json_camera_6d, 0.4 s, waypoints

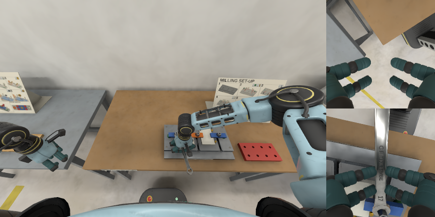R 103 224 598, 4 73 69, -98 16 -11, 10, tips 19 -13 108, 19 14 108, -19 13 108, -19 -14 108. L -450 218 479, -1 64 77, 82 44 -37, 29, tips 19 23 109, 19 -23 109, -19 -23 109, -19 23 109. Base. Head 0 50. Camera 668, 0 -64 -76
{"right": {"position": [0.103, 0.224, 0.598], "rotation": [0.196, 0.668, -0.718, -0.980, 0.164, -0.114], "gripper": 0.010, "thumb": [0.019, -0.013, 0.108], "index": [0.019, 0.014, 0.108], "middle": [-0.019, 0.013, 0.108], "ring": [-0.019, -0.014, 0.108]}, "left": {"position": [-0.450, 0.218, 0.479], "rotation": [0.575, -0.625, 0.528, 0.818, 0.444, -0.365], "gripper": 0.029, "thumb": [0.019, 0.023, 0.109], "index": [0.019, -0.023, 0.109], "middle": [-0.019, -0.023, 0.109], "ring": [-0.019, 0.023, 0.109]}, "base": [0.000, 0.000, 0.000], "head": [-0.001, 0.868]}

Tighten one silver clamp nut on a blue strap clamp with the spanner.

{"right": {"position": [0.096, 0.215, 0.604], "rotation": [0.159, 0.674, -0.722, -0.987, 0.129, -0.096], "gripper": 0.000, "thumb": [0.019, -0.001, 0.099], "index": [0.019, -0.006, 0.090], "middle": [-0.019, -0.005, 0.091], "ring": [-0.019, 0.005, 0.091]}, "left": {"position": [-0.450, 0.218, 0.479], "rotation": [0.575, -0.625, 0.528, 0.818, 0.444, -0.366], "gripper": 0.030, "thumb": [0.019, 0.023, 0.109], "index": [0.019, -0.023, 0.109], "middle": [-0.019, -0.023, 0.109], "ring": [-0.019, 0.024, 0.108]}, "base": [0.000, 0.000, 0.000], "head": [0.000, 0.868]}
